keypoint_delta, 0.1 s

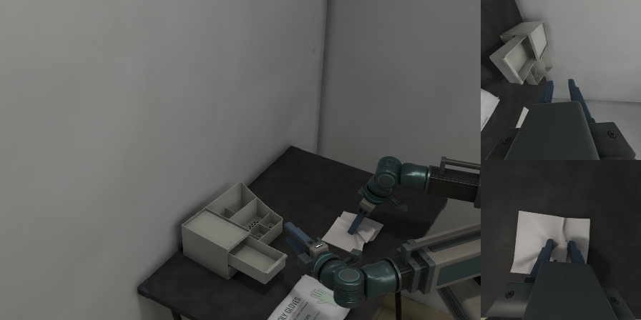R 321 1226 1462, -25 94 22, 53 -5 85, 33. L 113 1033 1204, -45 13 88, -11 -99 9, 30. Camera 1244, 0 56 83, 100 1 0

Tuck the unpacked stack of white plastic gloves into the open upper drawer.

R499500500506500508495501491 L500500500
